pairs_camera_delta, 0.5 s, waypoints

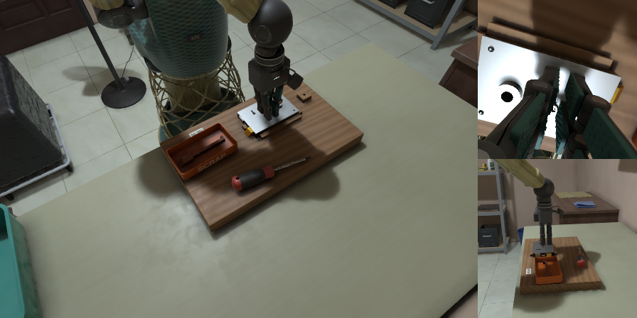R 75 -130 755, 6 57 82, -85 47 -26, 9. Base. Camera 640, -6 -57 -82

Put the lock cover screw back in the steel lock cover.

position x=+0 y=+4 z=+5 rotation rx=-0.1 ry=-0.1 rz=-0.3 grip=-9 | base forward=+0 left=+0 turn_left=+0.0
